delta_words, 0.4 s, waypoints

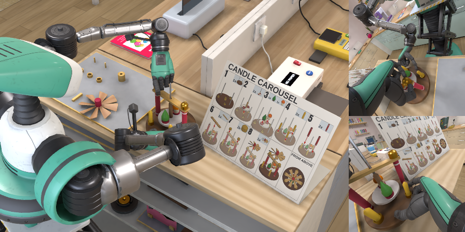R -35 1247 1261, 15 65 75, 98 -2 -18, 51, tips 22 3 125, 19 93 126, 6 44 73, -9 41 65, -21 39 58. L -64 1138 1373, 0 100 0, -8 0 100, 14, tips 24 -27 108, 17 -67 108, 6 -45 63, -10 -43 56, -22 -42 51. Base. Camera 1277, 0 68 74, 100 1 0

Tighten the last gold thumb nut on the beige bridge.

R down 11 near 1 tipnear 1 tipleft 1 close 1t493500500i495498500m500500500r500500500l500500500 L right 1 away 2 cw 1 open 15t493511499i499491499m500502510r500502507l500502505 B500500500
